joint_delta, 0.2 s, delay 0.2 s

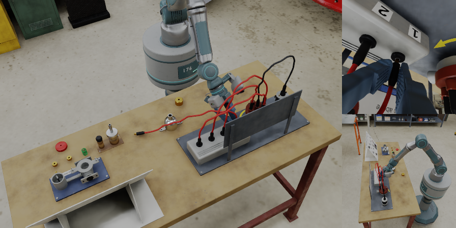R joints 19 38 107 88 19 -113, 686 -136 100, 61 14 -78, -22 98 0, 13. Torso joints 195. Base. Camera 1378 -853 1212, -59 34 -73, 56 83 -6

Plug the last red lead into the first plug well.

R500507499518499482487 B500500500
